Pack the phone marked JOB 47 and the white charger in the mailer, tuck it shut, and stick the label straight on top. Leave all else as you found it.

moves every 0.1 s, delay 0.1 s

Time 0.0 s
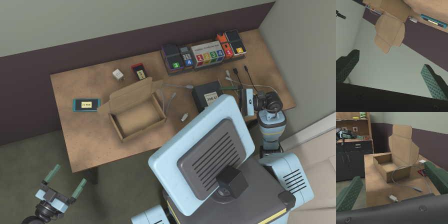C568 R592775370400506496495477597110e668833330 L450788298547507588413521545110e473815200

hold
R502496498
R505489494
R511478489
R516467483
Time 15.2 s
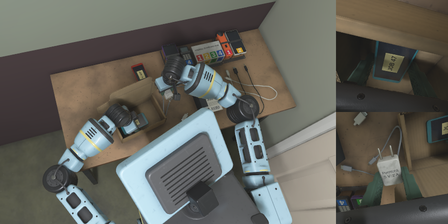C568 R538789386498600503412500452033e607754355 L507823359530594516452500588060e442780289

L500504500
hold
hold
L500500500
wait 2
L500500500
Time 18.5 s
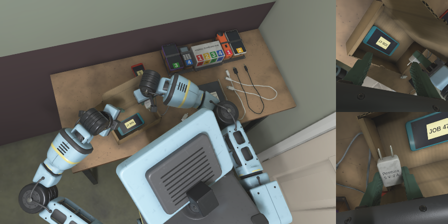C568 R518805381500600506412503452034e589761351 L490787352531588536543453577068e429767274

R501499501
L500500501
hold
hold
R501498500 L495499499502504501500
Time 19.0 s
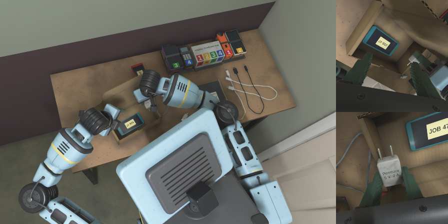C568 R518805381500600506412503452034e589761351 L490787352531588536543453577068e429767275

R502496498 L488497497504510503500
R499494493499499500500 L477495496506519506500
R496494489498497501500 L467493495509528509500
R493501489498496501500 L461491496512533511500e492498482
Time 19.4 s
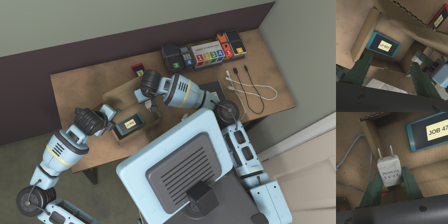C568 R518804380500600506412503452034e590760351 L486786351533587536553452570068e427767271

R492509491498497500500 L459491499513535512500e494497486
R494517494 L460492504514536512500e497498493
R497522498 L462494508514537512500
R499524499500499501500 L465495513515536512500
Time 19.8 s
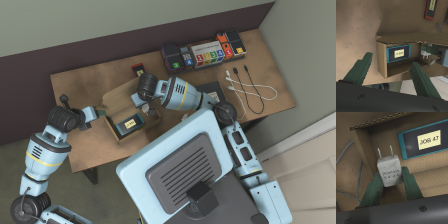C568 R515807376499600503415501448034e588762350 L467782352538586535587454518068e424767265

R500523499 L469498517515536512500
R501520500 L477503521516536511500
R500516500 L486508524517536511500
R500511500 L497514523517534511500
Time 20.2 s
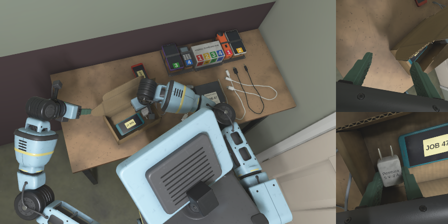C568 R514817375498600503415500447034e589768350 L454781360544584533586471459068e427767271

R500507500 L506517521516532510500
L509515515513525508500e507503512
L509512509509516505500e503503504
L505506504505508503500
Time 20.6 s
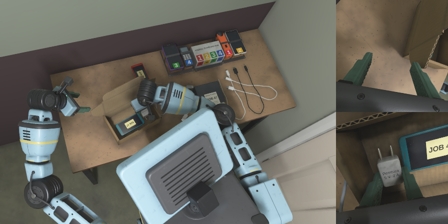C568 R514820375498600502415499447034e589769350 L455788368549582530559495420068e432769279

hold
hold
R500500500500500500500 L499500500500500500500
hold
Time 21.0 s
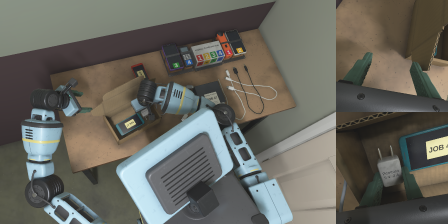C568 R514820375498600502415499447034e589769350 L456789369549582531553500415068e432770279

L500500500
hold
R500500500500500500510 L500500500500500500474
R500500500500500500507
hold
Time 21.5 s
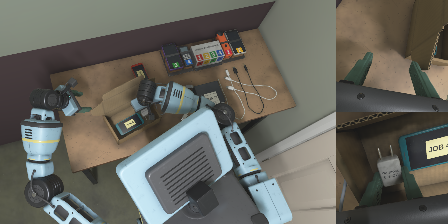C568 R514820375498600502415499447039e589769350 L456789369549582531553500415058e432770279

hold
hold
R500499501
R500497500500500499500
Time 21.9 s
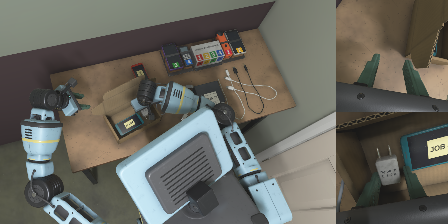C568 R514820375498600502415499447041e589769351 L456789369549582531553500415042e432770279

R500488500
R500475500500501500500 L501501500
R504465500498504502500 L503501498
R509461500494509504500 L505501496
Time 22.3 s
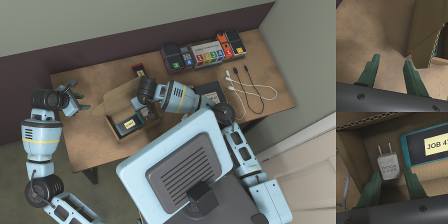C568 R514814375498600502415500448041e589766350 L456789369549582531553500415042e432770279

R516459500490516508500 L505501496
R522460501486524511500 L505501496
R523461504482530511500
R519462508480532510500 L502500499
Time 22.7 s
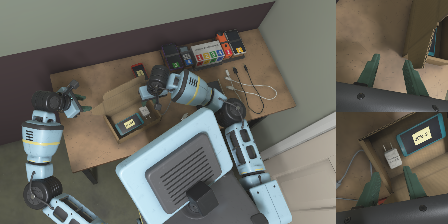C568 R521796375485598491406483471041e599761354 L458790367549582531553500415042e431771277

R513464513480533508500
R507466518479533507500
R500472523478533505500
R494480526477532502500
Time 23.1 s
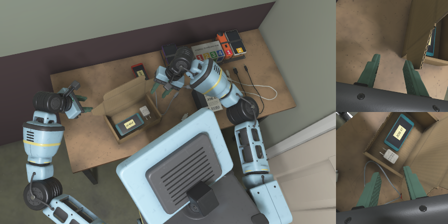C568 R528780380462589475409468526041e609759356 L459790367549582531553500415042e431771277

R488491524477531499500
R485502522476529497500
R483512515479523497500
R481520505484517497500
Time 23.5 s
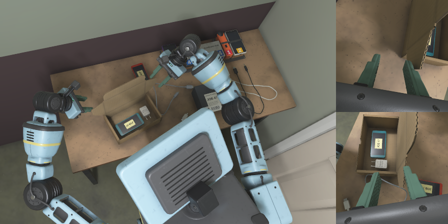C568 R524775391446578467434486574041e601757354 L459790367549582531553500415042e431771277

R481525497490510497500
R481525492496504499500
R485520490
R490513493
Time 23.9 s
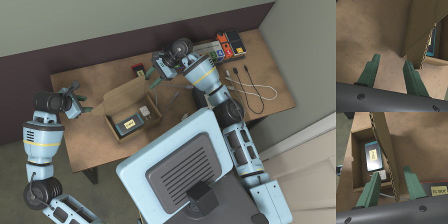C568 R517783392443573463447502585041e594761352 L459790367549582531553500415042e431771277

R495507497 L500500500
R498503498
hold
hold
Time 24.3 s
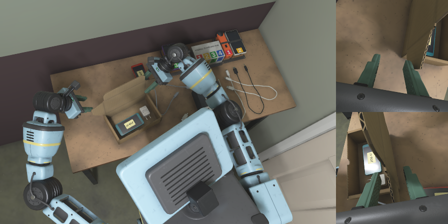C568 R512788389442573463447501585041e594764352 L459790367549582531553500415042e431771277

R500500500500500500460
R500501500
R500502500500501499500 L501500499
R500502500 L503500498
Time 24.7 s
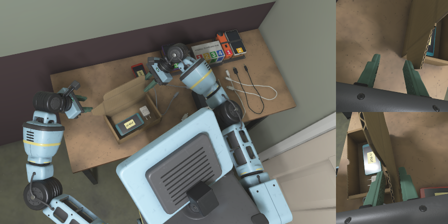C568 R512788389442573463447501585025e594764352 L459790367549582531553500415042e431771277

L504500497
R500502500 L505500495
L507500493499501501500
L512500491499503501500
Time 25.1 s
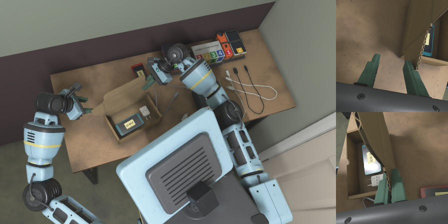C568 R512789389442573464448501585002e594764353 L461790365549582531553500415042e430772276

L517500490500504500500
L522500492500507499500
L525500497500509499500
L526499503500509499500
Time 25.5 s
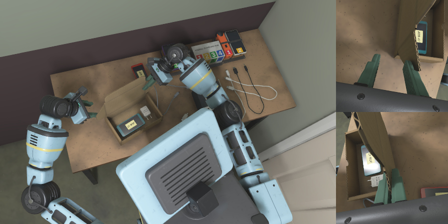C568 R513789389443573463447501585002e594764352 L466790361550582527547500412042e430773275

L524499508501507497500
L518497510504502492500
L514496510506496488500
L512496511508491485500e495514487
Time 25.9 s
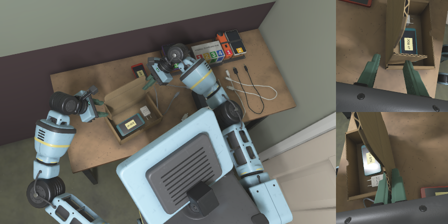C568 R513789389442573463448502585002e594764352 L476789363557579524539500408042e433775279

L511497511509489483500
L508498509507491486500
L506500507505495491500
L504500505503498496500
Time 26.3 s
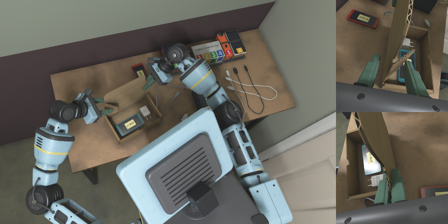C568 R513789389443573463448501585002e594764353 L481788366568561539551499414042e431781273

hold
hold
hold
hold
R500500500
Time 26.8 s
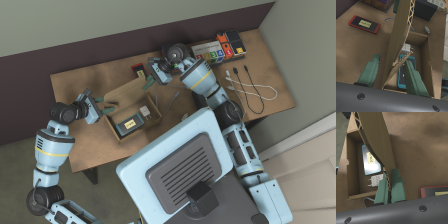C568 R513789389443573464448501585002e594764353 L481788367570558542552499415042e431783273

hold
hold
hold
R500500500500500500524 L500500500500499500460
L500500500500499500460
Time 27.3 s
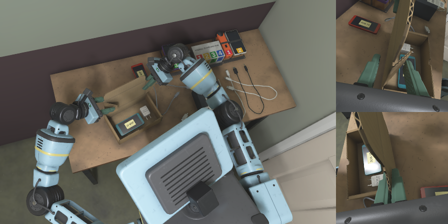C568 R513789389443573464448502585002e595764353 L481788368570558542552499415042e431783273

L500501500500500500460
L500501501500500500472
hold
hold
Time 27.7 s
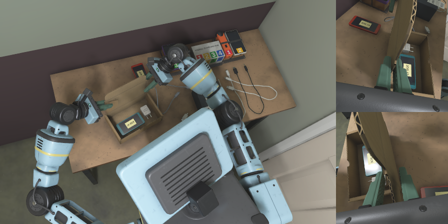C568 R513789389443573464448501585026e595764353 L481787368570558542553499415006e431783273

R502500501
R506500504502500498500
R513500508503500496500
R522498511504500495500
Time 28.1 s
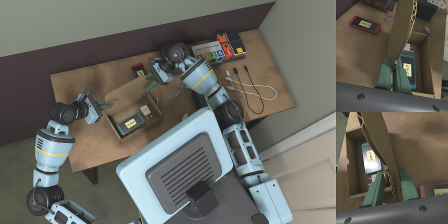C568 R515789390444575465448501585026e595764353 L481787368570558542553499415005e431783273

R527498511505499494500
R526498505505499494500
R521498495503498496500
R515499486501495498500
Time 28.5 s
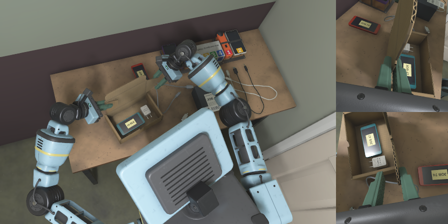C568 R525788393451582470447500585027e602762355 L482787367570558542552499415005e431783273

R507500480500492500500
R498500476500490500500 L497501501500497500500
R493500476500489500500 L498502499502496502500
R492500477500490501500 L501502496507496505500
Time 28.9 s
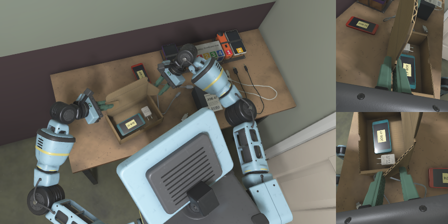C568 R527788384455582465438499578027e609764356 L482787367571557541550500413005e431783273

R494501479501493501500 L504503493512497508500
R499504482502496502500 L508505489517499512500
R503507483503498503500 L510508487520499514500
R506512484504499503500 L510510486521500515500
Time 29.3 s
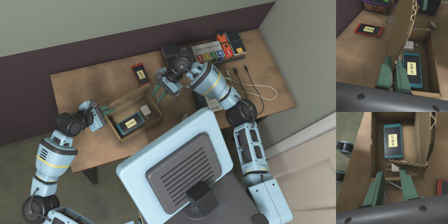C568 R525789377457583464432497573026e610767356 L484788364564556553551520417005e427785266

R506516485504499503500 L510512486521500515500
R506519487503500503500 L510514487521500515500
R506520489503500503500 L509515488520500514500e496506474
R505520491503499502500 L508516489519500513500
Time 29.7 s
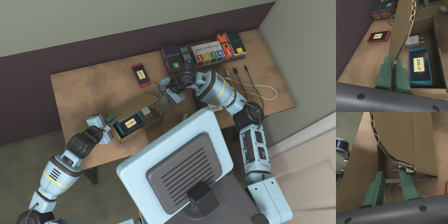C568 R529796370453583470432488572026e620773356 L488792356550546573542562433005e424788253

R504518494503499502500 L507515490517501511500
R502513496 L505512493512501508500
R501508498501500501500 L504508496506501504500
R500503499 L503505498502501501500
